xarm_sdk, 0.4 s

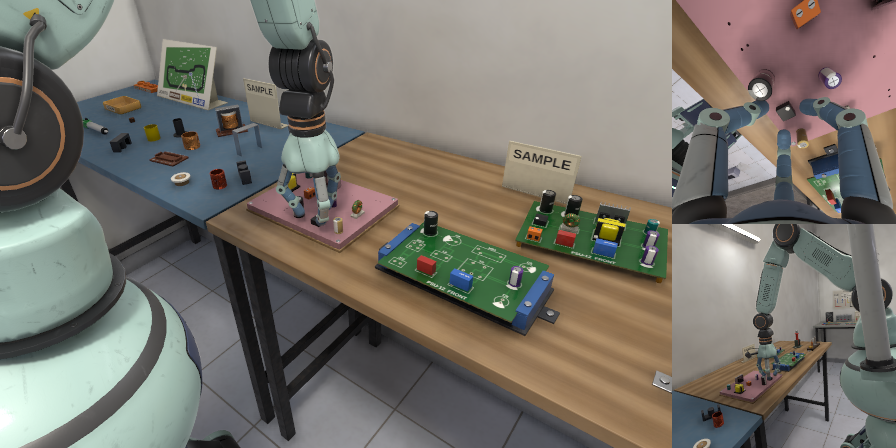R 371 137 47, 0 0 -100, 66 -75 -1, 41, tips 0 -28 146, 25 15 147, -24 14 147. Base. Camera -7 -439 467, 49 67 -55, 78 -62 -6
arm.set_servo_cartesian([370.6, 137.5, 46.8, -179.7, 0.0, 41.5])
arm.set_gripper_position(245)
arm.move_thumb(0.0, -28.1, 146.5)
arm.move_index(25.1, 14.6, 146.9)
arm.move_middle(-24.5, 14.2, 146.9)
base.move(0.0, 0.0, 0.0)

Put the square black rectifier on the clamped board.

arm.set_servo_cartesian([370.7, 136.3, 39.6, -180.0, -0.1, 41.5])
arm.set_gripper_position(158)
arm.move_thumb(0.0, -20.6, 146.5)
arm.move_index(18.1, 10.4, 147.0)
arm.move_middle(-17.4, 10.0, 147.0)
